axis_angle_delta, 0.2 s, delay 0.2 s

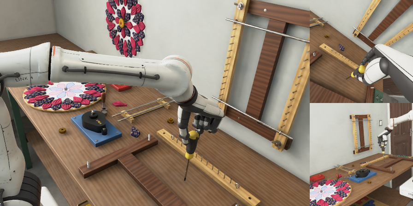R 566 -147 988, 0 0 -100, 100 -2 0, 14, tips 22 42 177, 22 89 178, 9 64 89, -15 61 79, -32 59 72. Base. Camera -7 -596 1524, 58 64 -50, 76 -64 5

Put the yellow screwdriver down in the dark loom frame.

position: -0.7 -5.0 -1.0; rotation: 0.73 0.68 0.01 0.1; gripper: 0.0; thumb: 0.1 0.9 -0.2; index: 0.0 -0.8 -0.2; middle: 0.0 0.0 0.1; ring: 0.0 0.0 0.0; little: 0.1 0.0 0.0
base: 0.0 0.0 0.0
